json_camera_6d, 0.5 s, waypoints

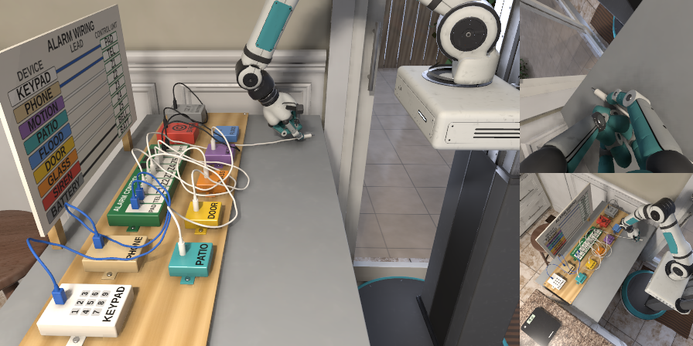R 117 -123 1260, 58 56 59, -81 30 51, 22, tips 0 32 87, 14 -4 146, -6 -10 126, -9 11 147, 18 4 103. Base. Camera 1377, -1 -87 -49
{"arm": {"position": [0.117, -0.123, 1.260], "rotation": [-0.107, 0.767, -0.632, -0.807, 0.304, 0.506], "gripper": 0.022, "thumb": [0.000, 0.032, 0.087], "index": [0.014, -0.004, 0.146], "middle": [-0.006, -0.010, 0.126], "ring": [-0.009, 0.011, 0.147], "little": [0.018, 0.004, 0.103]}, "base": [0.000, 0.000, 0.000]}

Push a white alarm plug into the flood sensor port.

{"arm": {"position": [0.121, -0.113, 1.265], "rotation": [-0.106, 0.768, -0.632, -0.807, 0.305, 0.505], "gripper": 0.027, "thumb": [0.000, 0.028, 0.100], "index": [0.014, -0.004, 0.147], "middle": [-0.012, -0.018, 0.111], "ring": [-0.007, 0.013, 0.147], "little": [0.020, 0.006, 0.093]}, "base": [0.000, 0.000, 0.000]}
